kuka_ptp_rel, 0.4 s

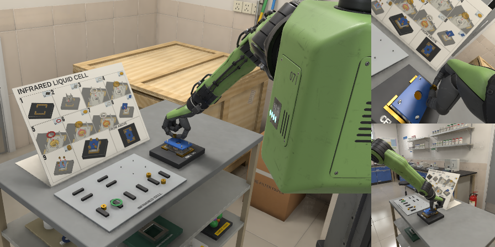R joints -52 73 55 15 100, 199 -720 46, 0 0 -100, 84 -55 0, 3, tips 19 34 106, 18 58 108, 7 44 74, -10 40 66. Torso joints 833. Base. Camera 320 457 658, -12 -90 -42, -99 10 7

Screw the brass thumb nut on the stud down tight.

GRIP(7.9)
SET_thumb({thumb_x -7.6, thumb_y -1.5, thumb_z -0.2})
SET_index({index_x 7.0, index_y 2.1, index_z -0.1})
